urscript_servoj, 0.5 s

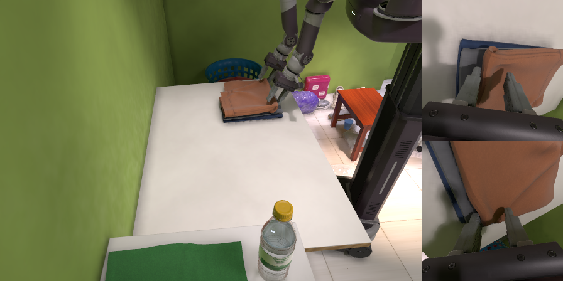R joints 7 77 40 74 -8 -38 76, 424 -213 77, 45 3 -89, 86 24 45, 40. L joints -47 70 62 39 -99 24 70, 371 -17 75, 42 12 -90, 87 23 44, 40. Torso joints 974. Base. Camera 388 1100 776, 19 -74 -65, -98 -20 -5
servoj([0.1175, 1.3455, 0.7003, 1.2866, -0.1381, -0.6613, 1.3349]) # right
rq_move(147) # right
servoj([-0.8260, 1.2214, 1.0896, 0.6844, -1.7331, 0.4143, 1.2230]) # left
rq_move(147) # left
set_torso([0.974])
set_base([0.000, 0.000, 0.0000])

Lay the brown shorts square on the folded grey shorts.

servoj([0.1315, 1.2002, 0.7749, 1.4350, -0.1296, -0.7379, 1.3072]) # right
rq_move(104) # right
servoj([-0.8843, 1.0261, 1.2091, 0.7817, -1.7214, 0.4255, 1.2726]) # left
rq_move(103) # left
set_base([0.000, 0.000, -0.0001])
